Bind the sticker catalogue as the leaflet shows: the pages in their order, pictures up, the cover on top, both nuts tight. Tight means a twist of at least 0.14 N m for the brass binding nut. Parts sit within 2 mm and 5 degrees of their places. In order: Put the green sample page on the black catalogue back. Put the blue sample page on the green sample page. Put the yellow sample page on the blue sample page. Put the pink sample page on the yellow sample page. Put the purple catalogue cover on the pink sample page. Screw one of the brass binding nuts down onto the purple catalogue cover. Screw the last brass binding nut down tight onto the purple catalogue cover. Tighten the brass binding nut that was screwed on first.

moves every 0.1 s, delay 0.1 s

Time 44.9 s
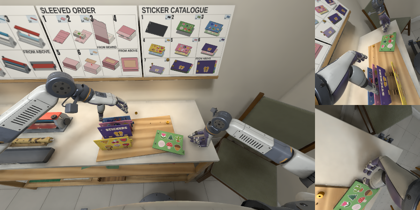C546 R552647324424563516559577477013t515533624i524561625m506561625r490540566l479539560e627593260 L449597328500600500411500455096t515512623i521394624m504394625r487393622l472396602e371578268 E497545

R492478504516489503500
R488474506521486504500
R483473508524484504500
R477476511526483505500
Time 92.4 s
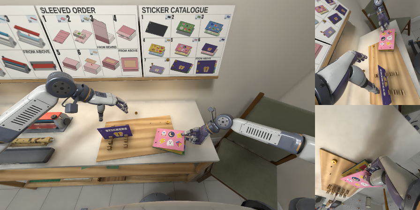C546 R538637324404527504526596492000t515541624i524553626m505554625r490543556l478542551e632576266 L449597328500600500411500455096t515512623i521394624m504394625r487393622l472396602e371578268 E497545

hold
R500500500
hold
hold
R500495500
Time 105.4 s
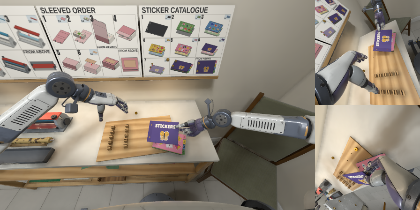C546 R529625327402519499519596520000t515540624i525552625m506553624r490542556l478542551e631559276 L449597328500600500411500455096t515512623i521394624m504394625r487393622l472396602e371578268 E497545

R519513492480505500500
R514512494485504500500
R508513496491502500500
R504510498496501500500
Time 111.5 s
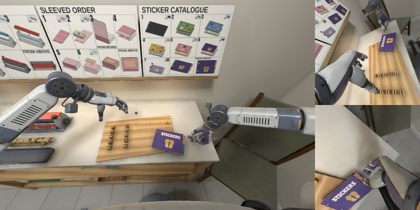C546 R550642322423564496564576488013t515533624i524561625m506561625r490540566l479539559e628554282 L449597328500600500411500455096t515512623i523395624m505394625r487432617l473418609e371577268 E497545

Lr501506472
Ll500500481
Lr501499497
R498497500500500499500 L501503504501499499500t500489501i500515501m500512500r500499498l501500498
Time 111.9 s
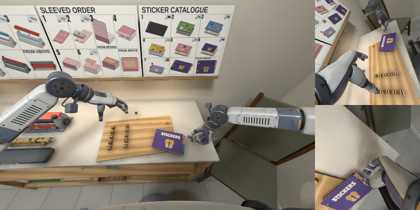C546 R550642322423564496564576488013t515533624i524561625m506561625r490540566l479539559e628554282 L449597328500600500411500455096t515512623i524395624m506394625r490460568l478461562e371577268 E497545

R495492500501499498500 L502507511501498498500t500488501
R487490499502496496500 L503514519501496498500t500487501i500513500m500512500
R475493497504493493500 L504522526501495498500t500488500i500510500m500512500
R465497495505490490500 L506528532501494498500t500487500i500512500m500512500
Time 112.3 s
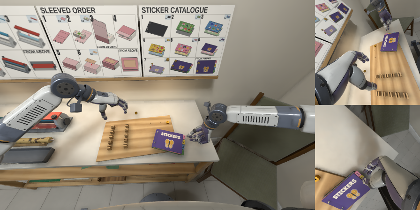C546 R547639322425566495566574491013t515533624i524561625m506561625r490540566l479539559e626552284 L450600333502600501412502452078t515501624i524410625m506405625r490460566l479461560e372580269 E497545

R460498494506489488500 L507532536501493499500t500488500i500512500m500512500
R461499495506490488500e459493541 L508535538501492500500t500489500i500511500m500512500
R467501495506491490500e459494535 L509535539501492500500t500489500i500505500m500512500
R477505496504493493500 L510534539501491500500t500490500i500505500m500505500
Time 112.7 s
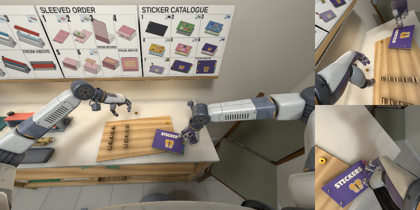C546 R532639319438578491578563507013t515533624i524561625m506561625r490540566l479539559e613550299 L453613347504600502417504444050t515486624i524423625m506420625r490460566l479461560e379587275 E497545

R489509498 L510533539501491501500t500498500i500504500m500505500
R497510499 L511533541501491501500t500497500
R501509500500500500500e501510501 L511532541501491500500t500498499m500503499l500500499
R501507500e503510499 L509532536501492500500t501489498i499505499m500506498r500500497l500500498
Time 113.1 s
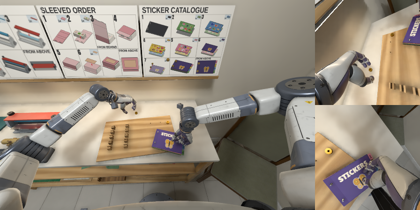C546 R526642318443582490581557514013t515533624i524561625m506561625r490540566l479539559e604551306 L457627364503600502425504434036t515479624i524429626m506428625r490460566l479461560e389593283 E497545

R500506500m500502501e503511498 L506531529501494500500t500497500i500502500m500502500r500500499l500500499e515508508
Rm501504502e502510498 L504527522t500493499i500504499m500504499r500500498l500500498e518506510
R499505499i500504501m501506503 L502519516500498500500t499505501i500498500m500497501r500500502l500500501
Rm501507504 L501512509
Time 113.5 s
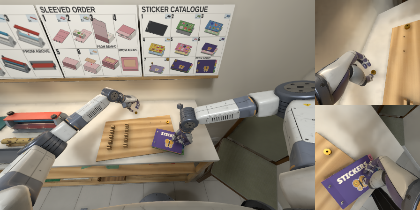C546 R527643319444582491581557514009t515533624i523558625m506557623r490540566l479539559e605554306 L460639377503600503431504428026t515473624i524432625m506432625r490460565l479461559e399597289 E497546

Ri501505501m501508504 L499506503t500505501
Rm501509504
Ri501506502m501510504 L500500501
R499505500i501506502m500511504
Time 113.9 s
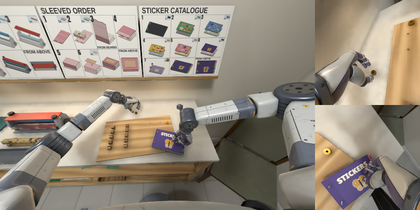C546 R527643319444583491581556514010t515533624i523559624m506557624r490540566l479539559e605555306 L460643379503600503431504428032t515477624i523430625m506429625r490460566l478461560e401598290 E497545

hold
Ri501506502m500511503
Ri501507502m500512503 L500501501
Ri502507502 L500501502
Rm501513503
Ri502507502m501513504
hold
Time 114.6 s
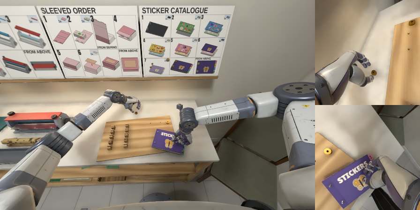C546 R526643319444582491581557514011t515533624i524560625m506559625r490540566l479539559e605555306 L460643379503600503431504428032t515477624i523430625m506429625r490460566l478461560e401598291 E497545

Ri501508502
Rm500513504 L500502501
L500507501
Rm500513503 L501514501
Ri502508502 L501519501
Rm501514503 L500520501
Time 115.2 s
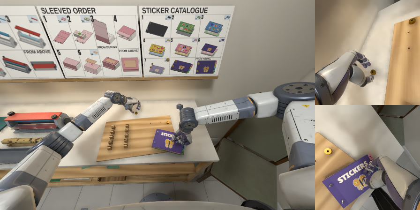C546 R526643319444582491581557514012t515533624i523560625m506560625r490540566l479539559e605555306 L460646379503600503431504428032t515477624i523430625m506429625r490460566l478461560e402599290 E497545

L500516501
L500510501
L501505501
Ri501508502
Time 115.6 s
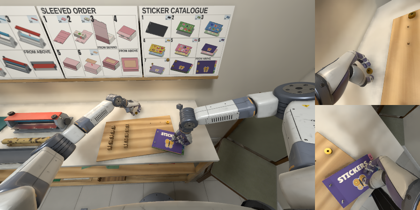C546 R526643319444582491581557514012t515533624i524561625m506560625r490540566l479539559e605555306 L460651379503600503431504428032t515477624i523430625m506429625r490460566l478461560e404601290 E497545

hold
L500505501
hold
L500504501t500494500i500510500m500511500
L500502501
Li500504500m500505500
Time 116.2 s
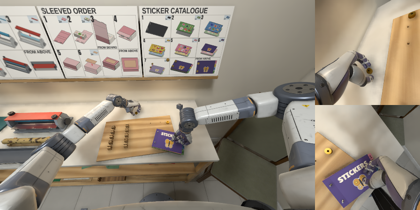C546 R526643319444582491581557514013t515533624i524561626m506561625r490540566l479539559e605555306 L460651379503600503431504428027t515476625i523435625m506434625r490460566l478461560e404601290 E497545

Lt500494500i500503500m500503500
Lt500495500
Lt500495500
L501501501t500496499m500502499
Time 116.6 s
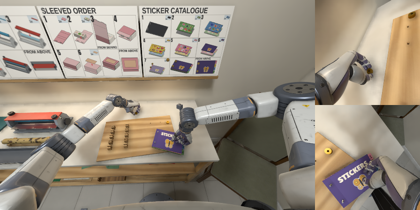C546 R526643319444582491581557514013t515533624i524561626m506561625r490540566l479539559e605555306 L460651379503600503431504428016t515471625i523439625m506439626r490460566l478461560e403601290 E497545

L501500501t501490497i500504499m500505498r500500498l501500498
L500497502t502485495i499507498m500507497r500500497
Rm500513504 L500492502m500507497l501499497
L501485500t501487496i498508497m500507497r500500497
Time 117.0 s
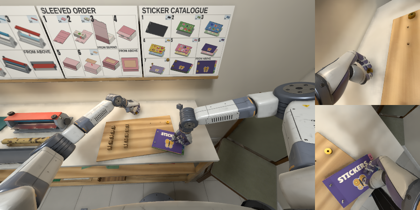C546 R526643319444582491581557514013t515533624i524561626m506561625r490540566l479539559e605555306 L460650379503600503431504428012t515467624i524440625m506440625r490460564l479461558e403601290 E497545

L503477498500499501500t500489496r500500497l501500497
Ri502508501 L508471492500497501500t500489497l500500498
Rm501513503 L517469483500494500500i499507498m500506498r500500497l500500498
L526476473500491500500t501487496l500500498
